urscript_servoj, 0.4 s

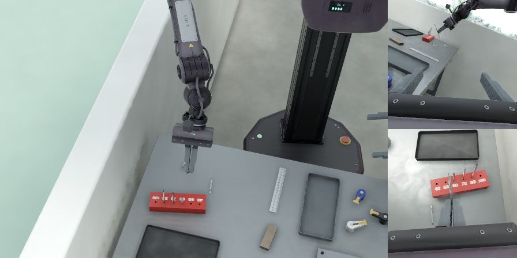R joints 103 77 -122 96 -38 -14 -70, 575 -452 94, 58 -7 -81, -10 -99 1, 3. L joints 48 63 -83 100 -11 48 -119, 438 79 111, 3 -99 -11, -97 -6 25, 110. Torso joints 730. Camera 1531 -391 1437, -63 -3 -77, -6 100 1
servoj([1.8052, 1.3526, -2.1294, 1.6836, -0.6630, -0.2360, -1.2198]) # right
rq_move(249) # right
servoj([0.8379, 1.1006, -1.4427, 1.7402, -0.1874, 0.8342, -2.0823]) # left
rq_move(0) # left
set_torso([0.730])

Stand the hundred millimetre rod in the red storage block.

servoj([1.6872, 1.4546, -2.1675, 1.6352, -0.1736, -0.2379, -1.4235]) # right
rq_move(255) # right
servoj([0.8382, 1.0995, -1.4428, 1.7385, -0.1876, 0.8346, -2.0820]) # left
